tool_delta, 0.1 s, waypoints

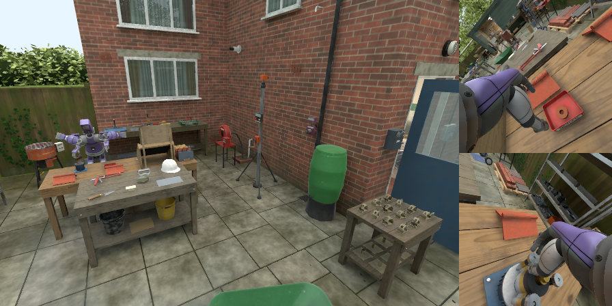R -2089 1123 2876, -1 100 0, -37 0 -93, 27, tips 14 24 124, 24 66 125, 6 67 124, -10 43 56. L -1779 1094 3088, 9 100 1, -43 3 90, 49, tips 15 -3 124, 15 -90 125, 6 -44 74, -10 -40 66. Base. Camera 2097, 0 34 94, 100 -1 0

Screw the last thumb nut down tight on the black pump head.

R500499501500501402501t500500501i500502501m500500500r500499505 L501500500500500501500t500500500i500500500m500500500r500500500 B500500500
